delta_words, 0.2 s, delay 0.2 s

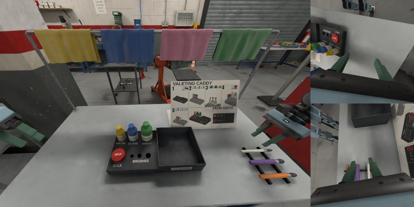R 443 386 252, -52 85 -11, -19 1 98, 38. L -426 314 200, 36 93 3, -93 36 -5, 75. Base. Camera 1336, 0 62 79, 100 0 0

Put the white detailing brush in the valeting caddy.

R right 58 down 42 away 15 cw 5 tipleft 5 L right 0 B500500500
